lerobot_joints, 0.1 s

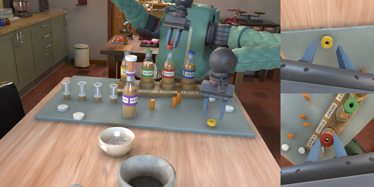R joints 134 23 -105 124 -71 79 -65, 545 48 1176, 29 -10 -95, -34 -94 0, 30. L joints 97 52 -94 99 -86 91 -132, 807 301 996, 0 0 -100, 0 -100 0, 49. Torso joints 611. Base. Camera 1735 362 1449, -86 -33 -40, -38 93 4
{"right_j1.pos": 133.6, "right_j2.pos": 22.5, "right_j3.pos": -104.6, "right_j4.pos": 124.4, "right_j5.pos": -71.3, "right_j6.pos": 79.4, "right_j7.pos": -64.7, "right_grip.pos": 27, "left_j1.pos": 96.8, "left_j2.pos": 51.5, "left_j3.pos": -93.8, "left_j4.pos": 99.4, "left_j5.pos": -85.9, "left_j6.pos": 90.6, "left_j7.pos": -132.4, "left_grip.pos": 45, "t1.pos": 610.9, "forward.pos": 0.0, "left.pos": 0.0, "turn_left.pos": 0.0}

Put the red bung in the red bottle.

{"right_j1.pos": 133.2, "right_j2.pos": 22.4, "right_j3.pos": -104.9, "right_j4.pos": 124.6, "right_j5.pos": -71.8, "right_j6.pos": 79.1, "right_j7.pos": -64.3, "right_grip.pos": 20, "left_j1.pos": 96.8, "left_j2.pos": 51.5, "left_j3.pos": -93.8, "left_j4.pos": 99.4, "left_j5.pos": -85.9, "left_j6.pos": 90.5, "left_j7.pos": -132.4, "left_grip.pos": 45, "t1.pos": 610.8, "forward.pos": -0.1, "left.pos": 0.0, "turn_left.pos": 0.0}
